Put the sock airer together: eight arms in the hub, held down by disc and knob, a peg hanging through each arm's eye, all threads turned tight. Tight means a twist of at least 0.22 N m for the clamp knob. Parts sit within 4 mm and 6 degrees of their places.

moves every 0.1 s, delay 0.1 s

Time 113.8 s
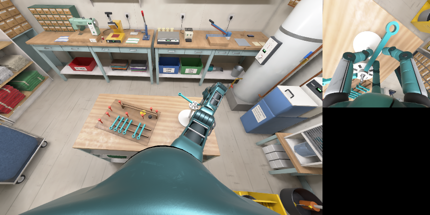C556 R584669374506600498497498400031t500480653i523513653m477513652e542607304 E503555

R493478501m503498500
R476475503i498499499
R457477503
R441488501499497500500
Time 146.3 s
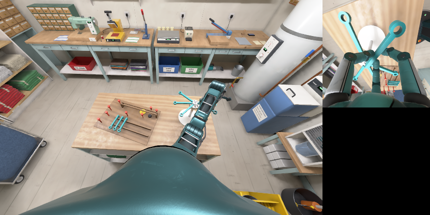C556 R577656361494600505426499432021t500486652i519511653m481511653e534623295 E503555

R499503500
hold
hold
hold
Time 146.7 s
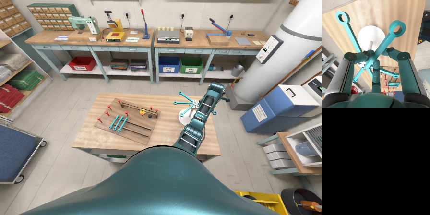C556 R578658361495600505426500432021t500486652i519511653m481511653e534624294 E503555

R499500500
hold
hold
hold
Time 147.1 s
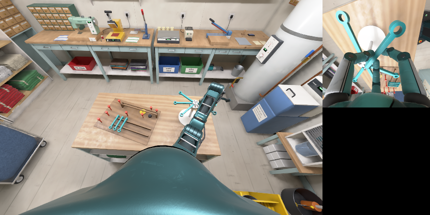C556 R578658361495600505426500432021t500486652i519511653m481511653e534624294 E503555

R500501501495500504500
R499501501492500507500
R500502501494500506500
R500505500
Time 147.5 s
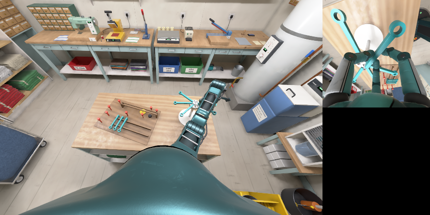C556 R577658361488599497427489433021t500486652i519511653m481511653e536619298 E503555

R500505500
R499504499
R499504499
R499504500
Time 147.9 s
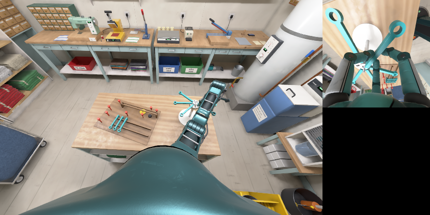C556 R577660361488599497427489433021t500486652i519511653m482511653e536619298 E503555

R499503501
R499503501
R500502501
hold
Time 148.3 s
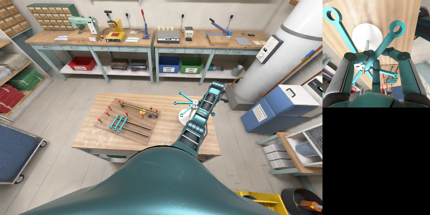C556 R577662361488599497427489433021t500486652i519511653m482511653e536620297 E503555

hold
hold
hold
R500503500500500501500
R501507499
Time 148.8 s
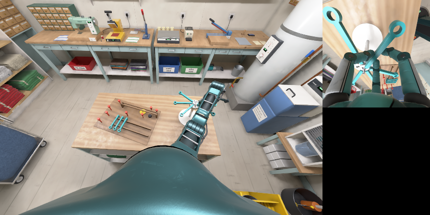C556 R577662361488599497427489433021t500486652i519511653m482511653e536620298 E503555

R502509499501499502500
R501509499
R501507499501499501500
R501505499
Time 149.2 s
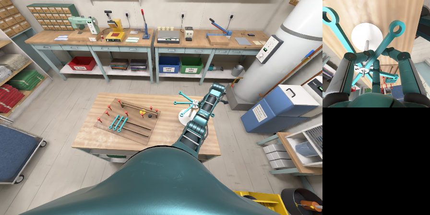C556 R577665361485599498428488432021t500486652i519511653m482511653e536620297 E503555

R501503500501500500500
hold
hold
Rt500500501i500500499m499500500
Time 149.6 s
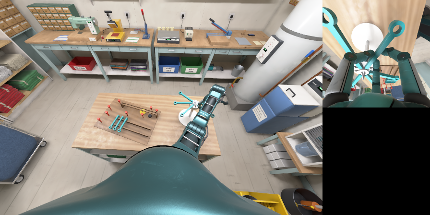C556 R577666361485599499428488431021t500486652i519511653m482511653e536620296 E503555

R500500500500499500500i500500499
Rt500500499i501500500
Rt500500499m499500500
Rt500499499i502501500m498501500
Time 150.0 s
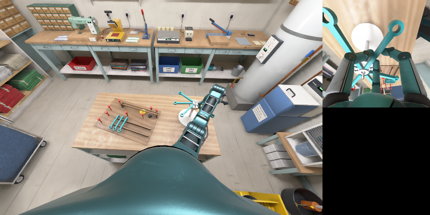C556 R577666361485599499429488431023t500484653i519511653m481511653e536620296 E503555

Rt500498500i503501500m497501500
R500497500500501500500t500497500i503502500m496502500
R499493500t500497500i502501500m498501500
R498484501500500500500t500496500i499500500m501500500
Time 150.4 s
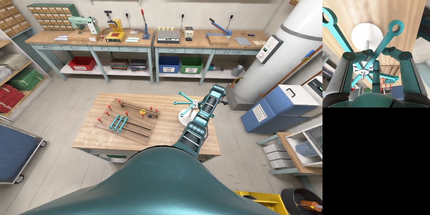C556 R577666361485599499428488431028t500482652i522512653m479512653e536620296 E503555

R493477502500499500500t500496500
R475475506500495500500
R455479510501491499500
R441489511502488498500
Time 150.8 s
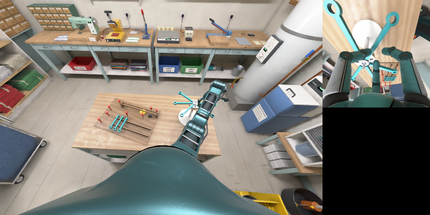C556 R570656363485599499432489428031t500477652i521512653m479512653e532621298 E503555

R434498511502486498500
R433505509501486498500i499500499
R433509507501486498500
R434513505501486498500
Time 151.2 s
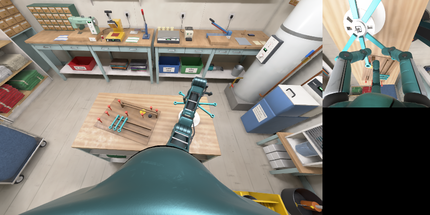C556 R543656367490599499447494416030t500477652i520512653m479512653e518629297 E503555

R435514504501486498500
R434516503501485498500
R434517501502485498500
R435518500502485498500
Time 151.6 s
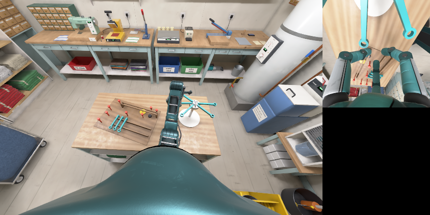C556 R514662368494600499466497406030t500477652i520512652m479512653e504634292 E503555

R436518499501485498500
R436519498500485498500
R435520497501486498500
R435521496501486498500
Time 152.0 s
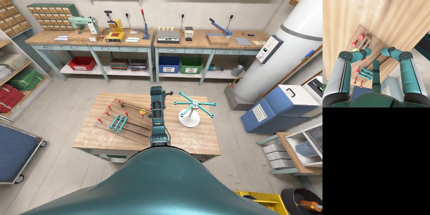C556 R487670368498600499488499401030t500477652i520512652m479512653e492636289 E503555

R436521495500485499500
R436520494500486500500
R437521493501487500500
R437521492501489500500
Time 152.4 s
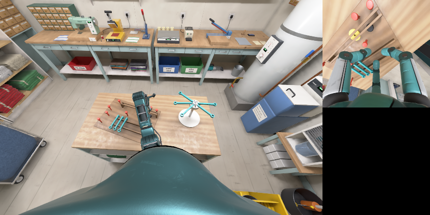C556 R459679365500600499509499400030t500477652i520512652m479512653e482636287 E503555

R437520491500491501500
R438520489
R440520488
R448517489
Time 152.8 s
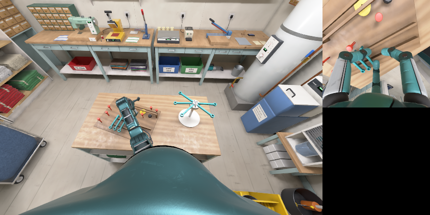C556 R433689361500600499519499402030t500477652i520512652m479512653e469630288 E503555

R457513490
R471509492
R483505495
R493502498
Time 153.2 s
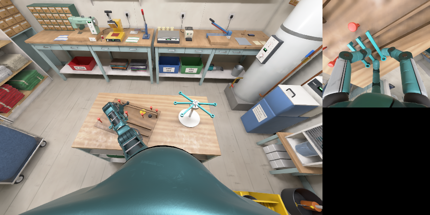C556 R417693357500600500519499402030t500477652i520512652m479512653e462626289 E503555

hold
hold
hold
R500505499e501506499
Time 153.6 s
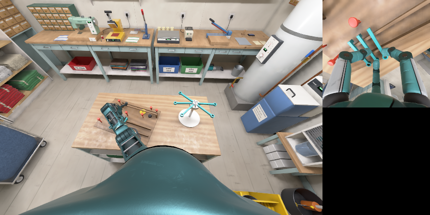C556 R415694356500600500519500402030t500477652i520512652m479512653e460625289 E503555

R500513499e500514499
R500521500e500520500
R500523501e500522500
R500522501e500523500
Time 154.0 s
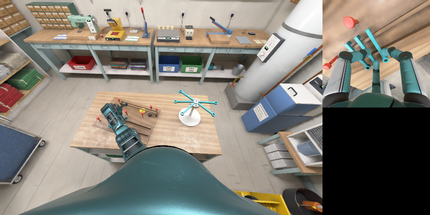C556 R415695356500600500519500402030t500477652i520512652m479512653e460625289 E503555

R500517500e501520499
R500509500e501512499
R500502500e500503499
Re500499500
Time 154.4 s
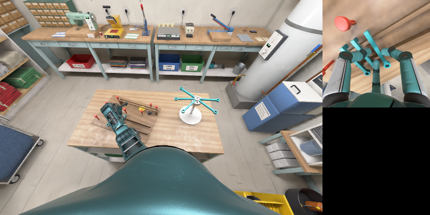C556 R415694356500600500519500402030t500477652i520512652m479512653e461625289 E503555

hold
hold
R500505500
R500510499501499500500
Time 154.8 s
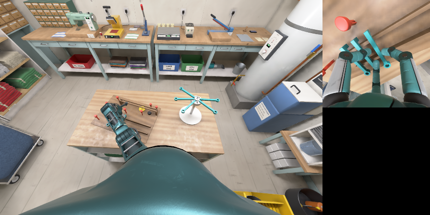C556 R415695356500600500519500402030t500477652i520512652m479512653e460625290 E503555

R500515499
R500516500
R500512500
R500507500
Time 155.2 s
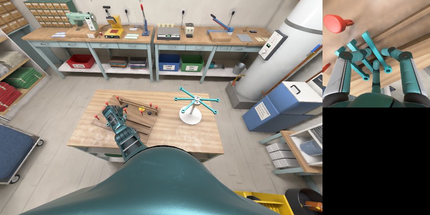C556 R415701356500600500520500402030t500477652i520512652m479512653e459623290 E503555

R500503500
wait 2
R500500500
Ri493496501
Rm501500500
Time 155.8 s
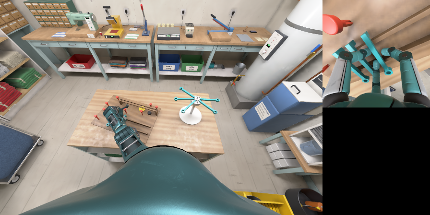C556 R415701356500600500520501402030t500477652i520512652m479512653e459623291 E503555

Ri492495500
Ri489494497
Ri489494496
Ri488493496
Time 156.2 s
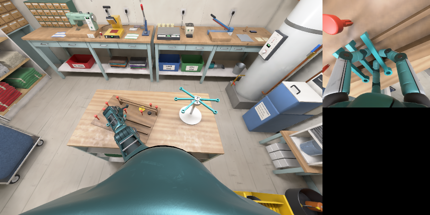C556 R415701356500600501520501402024t500477652i512507653m480512653e459623291 E503555

Ri488493495
Rm501500499
hold
hold
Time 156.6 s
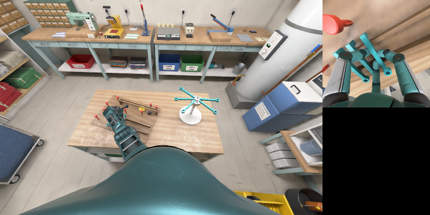C556 R415701356500600501520501402023t500476652i511506654m479512653e459623291 E503555

R500497500
R500493500
R502486500
R505479500500503500500
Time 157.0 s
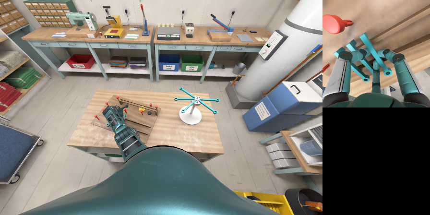C556 R415699356500600501520501402023t500476652i511506654m479512652e460624290 E503555

R515477500500514500500
R524478500500526500500
R530481499500536501500
R531482499502542503500
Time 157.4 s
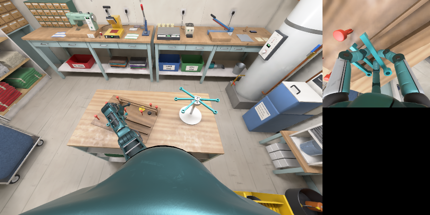C556 R422690356499600501494501400023t500476652i511506654m479512652e464629287 E503555

R531485499506544507500
R529486499510544511500
R526488498514541515500
R524490498516539518500
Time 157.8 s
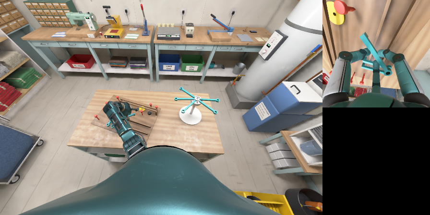C556 R435683356490598515435505424023t500476652i511506654m479512652e471635281 E503555

R523491498517537522500
R522491498517535524500
R522492498514534526500
R521492498511533528500
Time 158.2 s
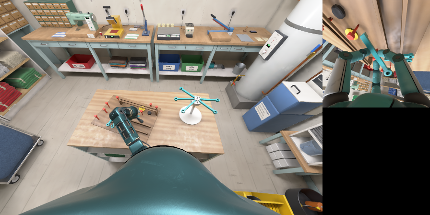C556 R444679356475584548406490468023t500476652i511506654m479512652e481643270 E503555

R522491499507533530500
R522491499504533532500
R523491500500533532500
R523490500497532532500
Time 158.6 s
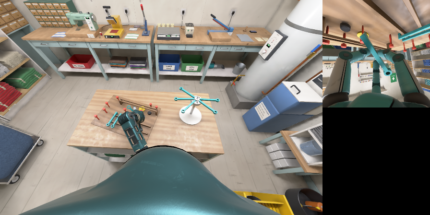C556 R453674356470566569415449511023t500476652i511506654m479512652e488647264 E503555

R522489500494531532500
R523490500492531533500
R523490500491530533500
R523490500491530533500
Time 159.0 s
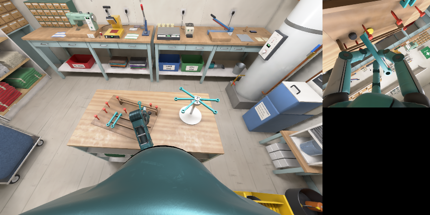C556 R462670356473559576454423544023t500476652i511506654m479512652e492647263 E503555

R523489500491531533500
R523490499490530533500
R523490500490530533500
R523490500491530533500
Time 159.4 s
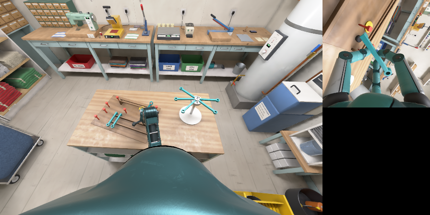C556 R472666356480559578519424562023t500476652i511506654m479512652e496647263 E503555

R523490500491531532500
R523489500490532531500
R523489500488532530500
R524490500487533529500
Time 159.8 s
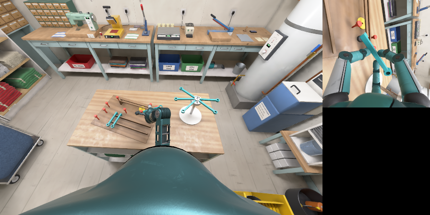C556 R482661356488562577575455548023t500476652i511506654m479512652e500648262 E503555

R525489501485534527500
R525489501483534525500
R524490501480535523500
R524490501478536520500
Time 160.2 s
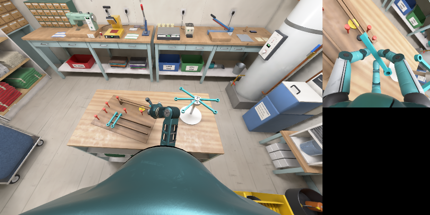C556 R493657356496575566600498509023t500476652i511506654m479512652e503647264 E503555

R525490502477536516500
R526490502476536514500
R526489502475537512500
R528489502475537510500
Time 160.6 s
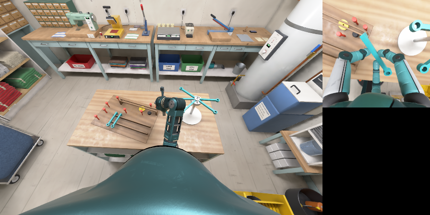C556 R505653356502594533584517448023t500476652i511506654m479512652e508641280 E503555

R532488502477535507500
R537487501480530504500
R546485500486518501500
R556484500493507500500
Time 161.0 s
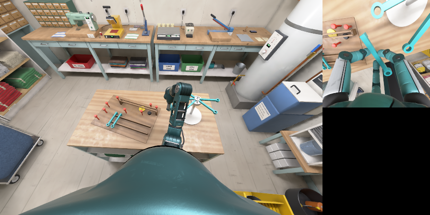C556 R517649356501600503552502415023t500476652i511506654m479512652e513634291 E503555

R563484499
R566485499
R564490499499499500500
R559496500497499500500
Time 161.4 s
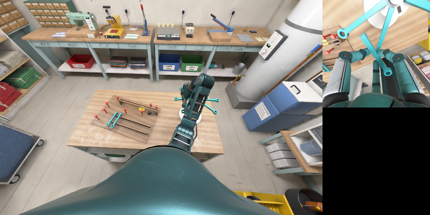C556 R546641356500600496547497412023t500476652i511506654m479512652e531623297 E503555

R543504500
R525510500499500500500
R511510500
R503507501
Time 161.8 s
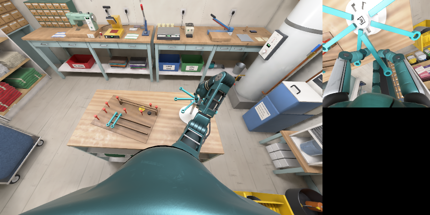C556 R563644355499600493547494412023t500476652i511506654m479512652e538618297 E503555

hold
R499501500
hold
hold
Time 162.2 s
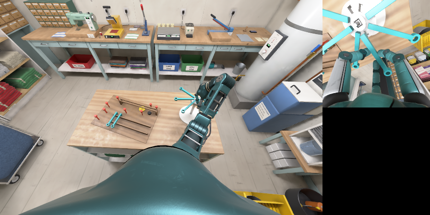C556 R563645356500600493547494412023t500476652i511506654m479512652e538618297 E503555

hold
R500500500501500496500
R500500500502500494500
R499502500502500495500
R499505500
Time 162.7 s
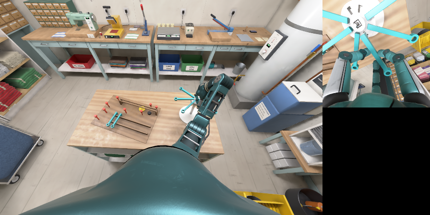C556 R563645356505600495547493412023t500476652i511506654m479512652e536621296 E503555

R500506500
R501505500
R501504500
R500503500
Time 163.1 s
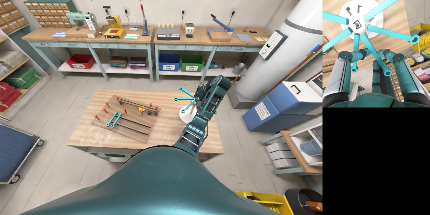C556 R563647356506600495547493412023t500476652i511506654m479512652e536621296 E503555

R499503501
R500503501
R500502501
hold
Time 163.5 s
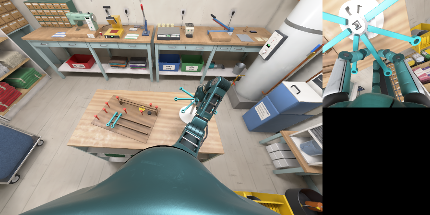C556 R563649356506600495547493412023t500476652i511506654m479512652e535622295 E503555

hold
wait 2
R500503499501500499500
R500506499503500498500
R499508499503500499500
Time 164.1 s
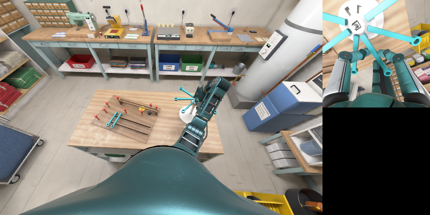C556 R563650356507600497547494412023t500476652i511506654m479512652e535623294 E503555

R500509499502500499500
R500508499502500500500
R500506499
R500502500
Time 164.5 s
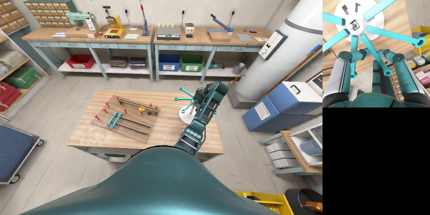C556 R563653356508600500547496412023t500476652i511506654m479512652e534626292 E503555

hold
hold
Ri494497497m501500500
Rt500501500i499500500
Rt500499500i501500500m499501500
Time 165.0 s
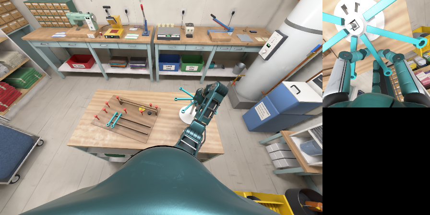C556 R563653356508600500547497412024t500476652i511507654m479512653e534626292 E503555

Rt500498500i501501500m498501500
Rt500497500
Rm498501500
R500497500i500500499
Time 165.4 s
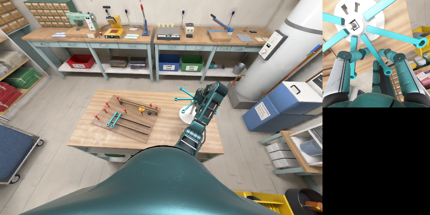C556 R563653356508600500547497412028t500474652i513508654m478513653e534626292 E503555

R499493500
R497486501500499500500
R491481502500498500500m501499500
R474480507500495500500t500501500i504503500m502499500
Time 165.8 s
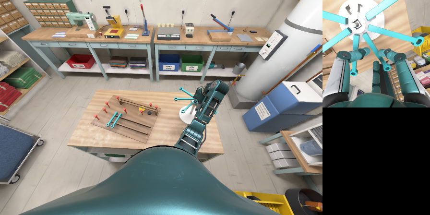C556 R561648356508600501548497412029t500474652i513507654m477513653e534624294 E503555

R456484511500491500500t500503500i508505499m503498500
R443488515500487500500i507504499
R437493516499484500500
R436495517499482500500
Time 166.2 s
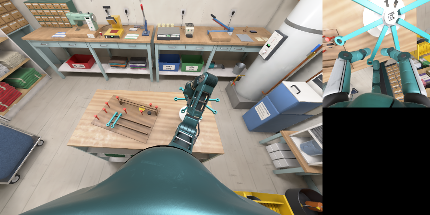C556 R539643362508600502563496422030t500476652i520511653m480512653e525624299 E503555

R437496517500482500500
R438497516500484500500
R440498515500485501500
R448498514500488501500
